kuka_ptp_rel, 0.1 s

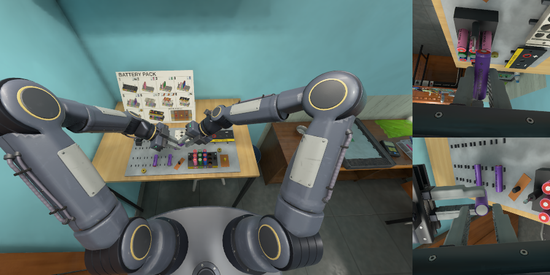R joints -4 43 21 106 22 27 -1, 430 84 172, -1 71 -71, 1 -71 -71, 29. L joints 4 32 -7 109 38 49 53, 435 114 149, 1 -70 -71, 100 1 0, 17. Torso joints 538. Base. Camera 46 -1 742, 58 -2 -81, -3 -100 0

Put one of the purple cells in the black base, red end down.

R: PTP_REL {A1 -0.12, A2 0.30, A3 -0.04, A4 -0.20, A5 -0.03, A6 -0.12, A7 0.01}
R: GRIP(0.0)
L: GRIP(0.0)
